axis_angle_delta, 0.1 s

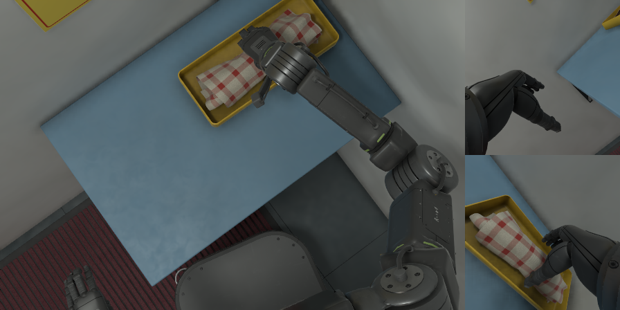R 557 -222 88, -3 -14 -99, 95 29 -7, 76, tips 12 -5 105, 17 84 105, 3 84 105, -10 84 102, -23 83 88. L 268 253 90, 45 8 -89, -89 -8 -46, 74, tips 13 5 105, 17 -79 107, 3 -83 105, -11 -83 102, -23 -82 89. Base. Camera 257 -40 1296, 12 -4 -99, -40 -92 -1

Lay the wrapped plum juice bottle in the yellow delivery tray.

right position: -4.6 -0.5 3.0; rotation: 0.68 -0.72 -0.11 6.6; gripper: 7.7; thumb: 0.0 0.0 0.0; index: 0.0 0.1 0.1; middle: 0.0 0.1 0.1; little: 0.0 0.1 0.0
left position: 0.0 0.0 0.0; rotation: 0.17 -0.98 0.10 0.1; thumb: 0.0 0.0 0.0; index: 0.0 -0.4 -0.1; middle: 0.0 0.0 0.0; ring: 0.0 0.1 0.0; little: 0.0 0.0 0.0
